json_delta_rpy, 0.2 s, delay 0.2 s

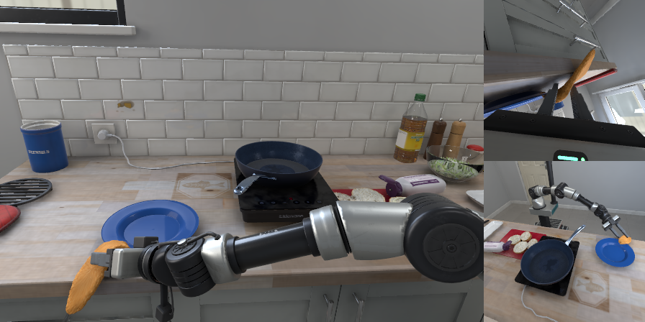R 383 852 31, 56 73 -39, -57 69 46, 32. Camera -166 616 487, 92 -8 -39, -8 -100 2

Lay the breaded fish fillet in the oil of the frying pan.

{"arm": {"position": {"x": 0.0, "y": -1.1, "z": -2.2}, "rotation": {"roll": -3.7, "pitch": -4.4, "yaw": 3.2}}}
